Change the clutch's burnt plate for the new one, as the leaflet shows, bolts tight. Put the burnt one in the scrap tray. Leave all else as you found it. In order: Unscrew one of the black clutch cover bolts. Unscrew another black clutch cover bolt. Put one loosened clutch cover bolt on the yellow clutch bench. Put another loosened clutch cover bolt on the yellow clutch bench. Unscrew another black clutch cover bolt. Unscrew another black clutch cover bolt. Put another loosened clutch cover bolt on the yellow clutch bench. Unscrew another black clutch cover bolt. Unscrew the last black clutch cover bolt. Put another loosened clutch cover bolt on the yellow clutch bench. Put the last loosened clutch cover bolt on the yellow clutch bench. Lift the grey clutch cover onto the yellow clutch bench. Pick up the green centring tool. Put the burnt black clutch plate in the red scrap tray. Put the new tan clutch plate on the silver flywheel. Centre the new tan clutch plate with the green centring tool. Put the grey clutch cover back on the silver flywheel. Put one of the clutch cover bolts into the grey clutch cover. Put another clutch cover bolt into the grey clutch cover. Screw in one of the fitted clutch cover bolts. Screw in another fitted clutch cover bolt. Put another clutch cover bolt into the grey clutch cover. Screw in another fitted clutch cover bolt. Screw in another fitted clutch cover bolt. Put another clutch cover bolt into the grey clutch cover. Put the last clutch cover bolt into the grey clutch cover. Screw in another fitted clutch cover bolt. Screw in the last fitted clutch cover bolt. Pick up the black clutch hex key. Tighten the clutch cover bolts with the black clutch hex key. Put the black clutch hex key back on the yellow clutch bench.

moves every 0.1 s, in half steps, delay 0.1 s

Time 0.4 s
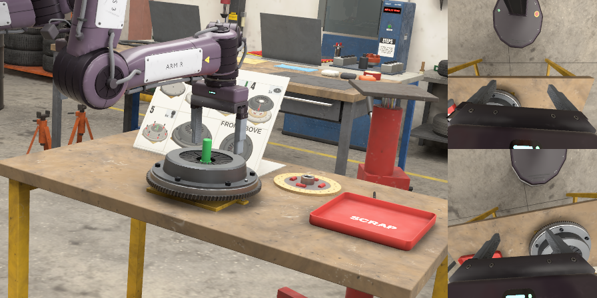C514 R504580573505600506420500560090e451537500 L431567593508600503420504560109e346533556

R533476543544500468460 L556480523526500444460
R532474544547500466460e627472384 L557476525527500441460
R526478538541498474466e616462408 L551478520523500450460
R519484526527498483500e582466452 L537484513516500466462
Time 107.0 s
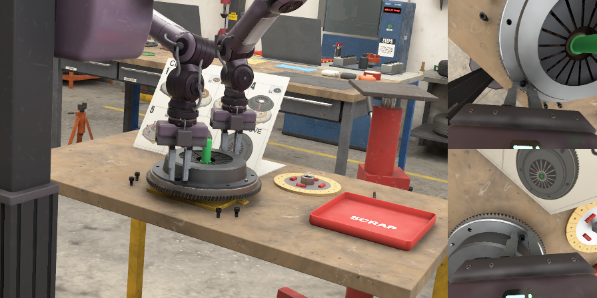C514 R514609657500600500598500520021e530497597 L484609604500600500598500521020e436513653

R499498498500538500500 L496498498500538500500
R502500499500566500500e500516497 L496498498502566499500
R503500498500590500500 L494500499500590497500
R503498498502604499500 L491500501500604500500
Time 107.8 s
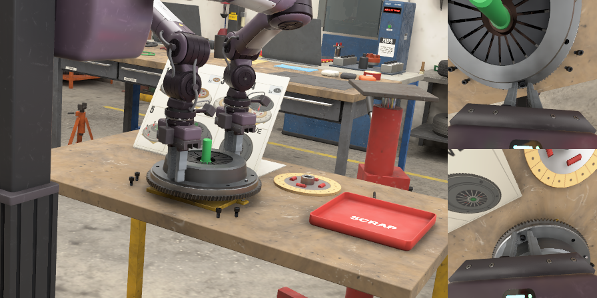C514 R515609656500600500553500415021e533505593 L482609605500600500553500415020e440502652

R498498497500544500500 L495498503500544500500e493502507
R496500498500506500500 L497498500500506500500e487524509
R496498501500472500500 L498500497500472500500
R497496502499436498500e489478515 L499500496500436500500
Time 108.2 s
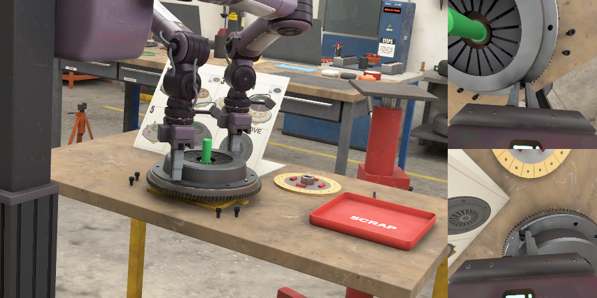C514 R515609656500600500538500407012e534508592 L482609605500600500538500407011e438505653

R495496503502410499500 L501500494500408500500e490526503
R494498502500396500500 L502500496499394498500
R494498502500388500500 L502500496500388500500e487532502
R493498500500390500500 L503500498500390500500
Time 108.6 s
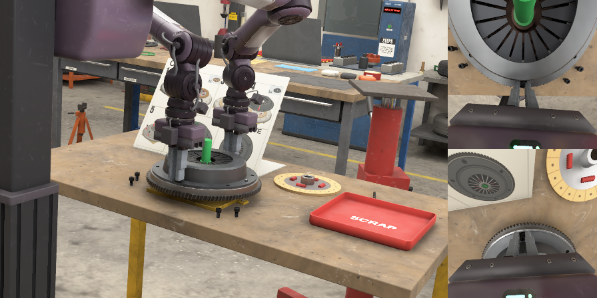C514 R515609657500600500587500450012e532503594 L483609605500600500587500451010e437510654

R493498500502402499510 L503500498500402500510e493520500
R494498499502426499508 L502500499500426500500e500502500
R496498498500454500500 L500500500500454500500e506486501
R499498498499494498500 L497500500500492500500
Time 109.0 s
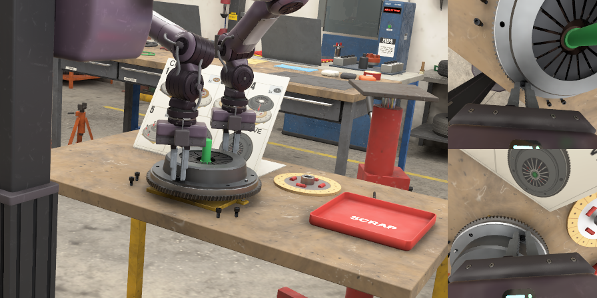C514 R514609657500600500599500517022e530497597 L484609604500600500599500517011e436513653

R499498498500530500500 L496500498500530500500
R502498499500564500500 L496498498500564500500
R503498498500590500500 L493498500500590500500
R502498496500606500500e504526492 L493498500500606500500
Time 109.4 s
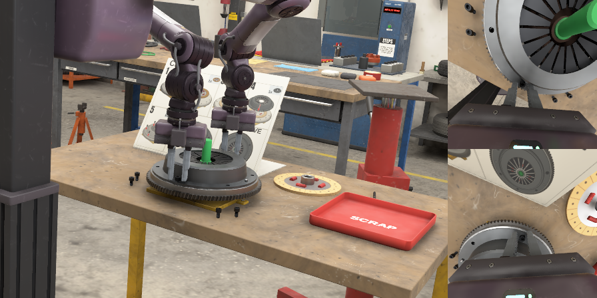C514 R514609657500600500598500482020e531499596 L483609605500600500599500483020e437510653

R501498494500612500500 L494498502499612498500
R502498496500608500500 L492498503499608498500
R502500496500598500480 L492498503502598499480e504480499
R499498496500576500500 L497498502502576499500e500498500
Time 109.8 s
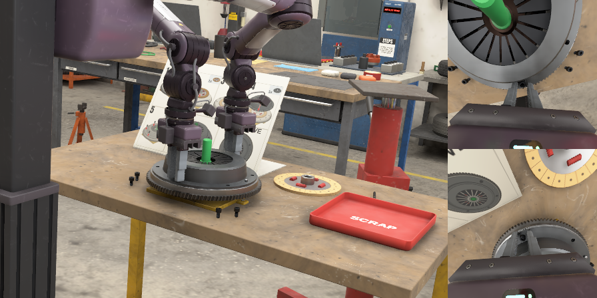C514 R515609656500600500546500411020e534506592 L482609605500600500546500411020e440501652

R498498497499546498500 L497500502500546500500e493512505
R496498498499506498500 L496500501500506500500
R496498501500470500500 L498500497500470500500
R495498503500436500500 L499500496500436500500
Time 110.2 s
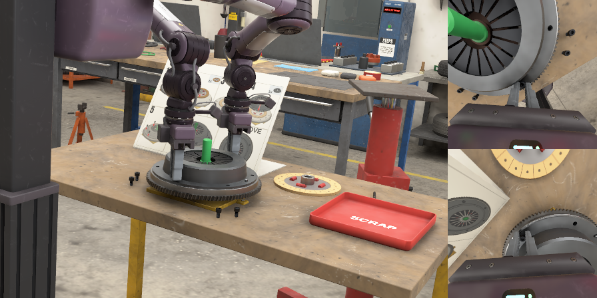C514 R515609656500600500538500407012e534507592 L482609605500600500538500408012e439504653

R494498502502410499500 L499500496499410498500
R494498502502394499500 L501500494499394498500e488530504
R493498500500388500500e487466519 L502500496498388501500
R493498500500392500500 L502500496498390501500
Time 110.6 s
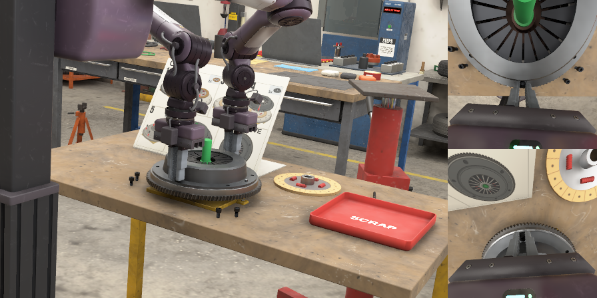C514 R515609657500600500587500450012e533503594 L483609605500600500587500450012e437509654

R493498500499402498510 L503500498499400498510e490526500
R494498499499424498508 L502500499500424500508
R496498498500454500500 L499500498500454500500e503492500
R499498498500494500500 L499500498500494500500e510474500
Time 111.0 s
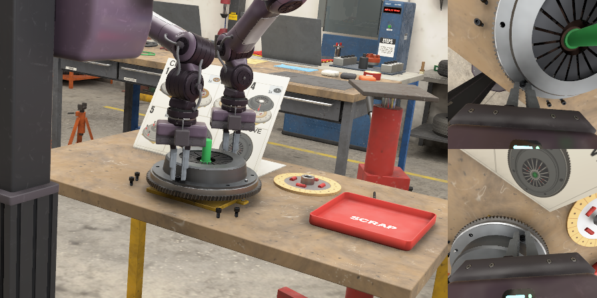C514 R514609657500600500599500517021e530496597 L483609604500600500599500517022e436514653

R500498497500530500500 L499498498500530500500e510472500
R502498499500564500500 L496498498500564500500
R502498499500590500500 L493498500500590500500e506480501
R502498496500606500500 L491498501500606500500
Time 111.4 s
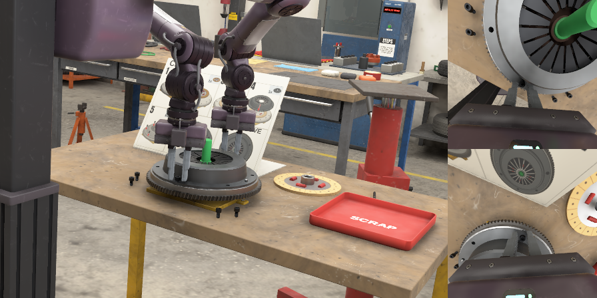C514 R514609657500600500598500482020e531498597 L483609604500600500598500483020e438509653

R502498496500612500500 L491498501499612498500
R504498495500608500500 L492498503499608498500
R503500493500598500480 L495498503500598500480e508476497
R501500494499574498500 L497498502500574500500e500502500
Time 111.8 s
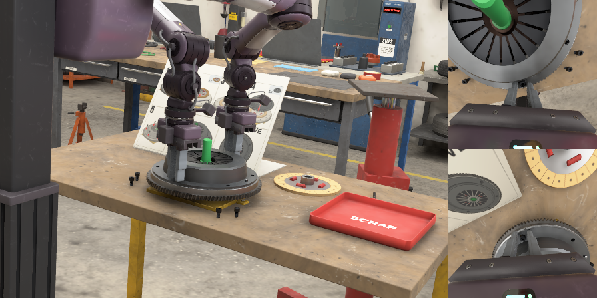C514 R515609656500600500554500416020e533505593 L482609605500600500554500416020e440502653

R498498497499546498500 L496500501500546500500
R494498499500508500500 L496500501500508500500
R496498501502472499500 L498498497500472500500
R494498502502436499500 L499498496500436500500
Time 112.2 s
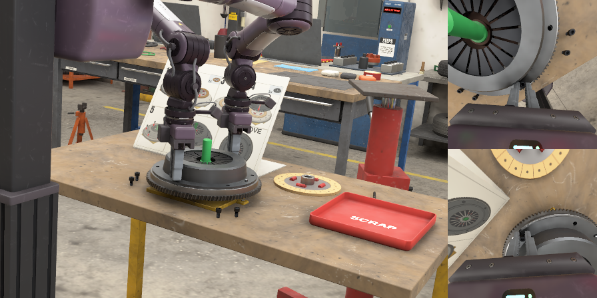C514 R516609656500600500533500406011e534508592 L482609605500600500534500406012e440502653

R494498502500408500500e488474518 L499498496500410500500
R492498503500394500500 L501498494500394500500
R491498501500388500500 L502498496500388500500e488534501
R493498500500392500500 L502498496500392500500
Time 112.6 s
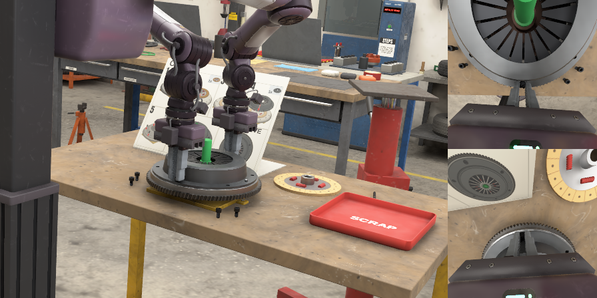C514 R515609657500600500592500460011e532501595 L483609605500600500592500461012e437511654

R493498497500402500510 L503498498500402500510e490526500
R495498496500426500500 L502498499499426498508e500502500
R496498498500452500500 L499498498500452500500
R498498497500476500500 L499500498500476500500e502498499
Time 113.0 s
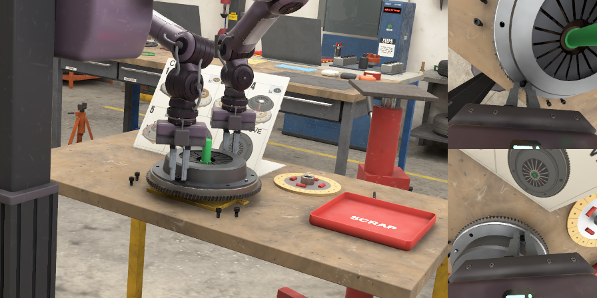C514 R514609657500600500598500517021e531497597 L483609604500600500598500517022e436513653

hold
hold
L497498500
hold
hold
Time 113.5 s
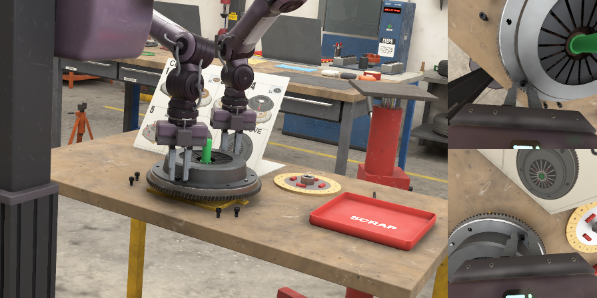C514 R514609657500600500598500520021e530497597 L484609604500600500598500520020e436513653

hold
R499498498499516498500 L497498500500516500500
R500498500499538498500 L496498501500536500500
R500498500500566500500 L494500499500566500500
R503500498502590499500 L493500497502590499500
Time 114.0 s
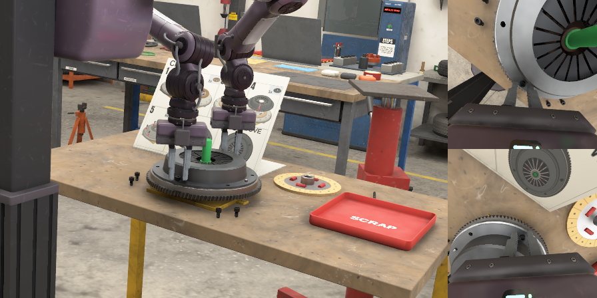C514 R514609657500600500600500500021e531499596 L483609605500600500600500500020e437510653

R505498497502604499500 L493498500502604499500e515460497
R504498495500610500500 L491498501500612500500
R503498493500608500500 L492498503500608500500e506472501
R499500496500600500480e503522493 L495498503500600500480e500486500
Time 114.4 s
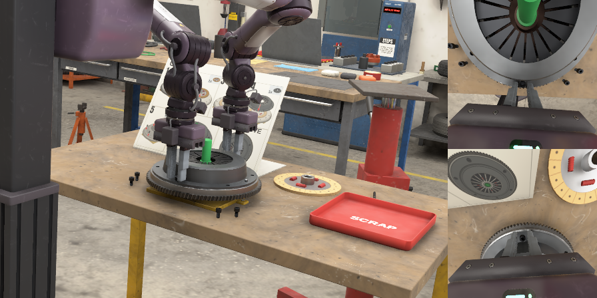C514 R515609656500600500569500428021e533506593 L482609605500600500569500428020e440503653

R498498497500574500500 L495498503500574500500
R498498497500546500500 L497498502500544500500e497502502
R498498497500508500500 L497500500500508500500e487522509
R496498501500470500500 L498500497499472498500
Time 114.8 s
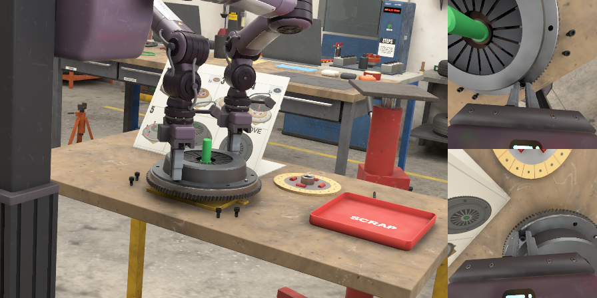C514 R515609656500600500528500404013e534507592 L482609606500600500529500404011e440502653

R494498502500436500500 L499500496499436498500
R494498502500410500500 L501500494500408500500e491528501
R492498503502394499500 L501500494500392500500
R493498500502388499500 L502500496499388498500e488532501
